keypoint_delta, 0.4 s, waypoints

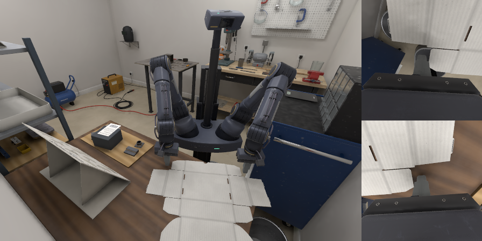R -61 626 582, 0 100 0, -99 0 11, 0. L 323 625 538, 0 100 0, -99 0 11, 0. Base. Camera 640, 1 53 85, 100 -1 0

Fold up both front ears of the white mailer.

R500506500499501500499501500 L501506501500500499500500499 B500500500
